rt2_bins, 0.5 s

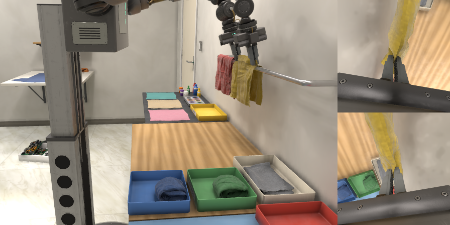R 648 -58 425, 28 2 -96, 95 10 28, 5. L 631 128 424, 29 -11 -95, -95 -9 -28, 6. Base. Camera 289 -1168 537, 2 96 -28, 100 -2 1

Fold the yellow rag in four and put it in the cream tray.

0 127 128 132 128 129 128 255 127 129 132 128 128 128 255 128 128 128
